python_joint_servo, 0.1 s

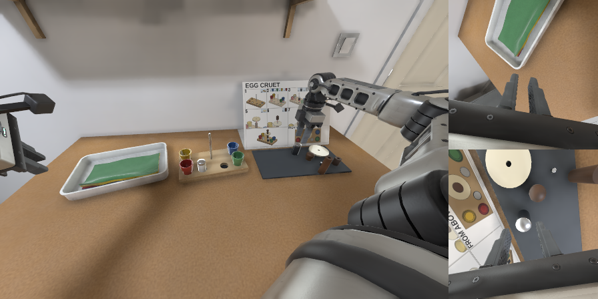R joints 106 89 -105 74 -90 91 -70, 350 -611 97, 0 0 -100, -82 57 0, 42. L joints 119 37 -107 104 -95 73 -21, 522 135 221, 50 0 -87, -87 0 -50, 18. Torso joints 347. Base. Head -35 38. Camera 111 -50 433, 64 -46 -61, -58 -81 0
right.servo_j([1.847, 1.551, -1.835, 1.300, -1.570, 1.582, -1.217])
right.gripper.move(0.042)
left.servo_j([2.075, 0.638, -1.867, 1.819, -1.664, 1.276, -0.372])
left.gripper.move(0.018)
torso.move(0.347)
base.move(0.000, 0.000, 0.000)
head.move(-0.619, 0.658)

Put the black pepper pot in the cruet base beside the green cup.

right.servo_j([1.837, 1.546, -1.841, 1.296, -1.565, 1.567, -1.217])
base.move(0.000, 0.000, 0.001)
